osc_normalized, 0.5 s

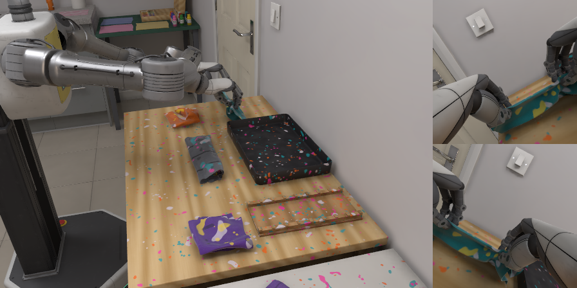R 694 -59 870, 40 16 -90, 91 0 41, 1, tips 18 46 133, 25 62 135, 7 63 135, -11 58 132. L 696 90 871, 41 -16 -90, -91 -1 -41, 0, tips 18 -45 133, 24 -60 135, 7 -61 135, -11 -56 131. Base. Camera 383 -1298 1427, 17 85 -49, 98 -22 -4

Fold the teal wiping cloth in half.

[-0.178, 0.001, -0.134, 0.000, 0.000, 0.000, 1.00, 0.000, 0.000, 0.000, 0.000, 0.000, 0.000, 0.000, 0.000, 0.000, 0.000, 0.000, 0.000, -0.173, 0.000, -0.132, 0.005, -0.006, 0.001, 1.00, 0.000, 0.000, 0.000, 0.000, 0.000, 0.000, 0.000, 0.000, 0.000, 0.000, 0.000, 0.000, 0.000, 0.000, 0.000]
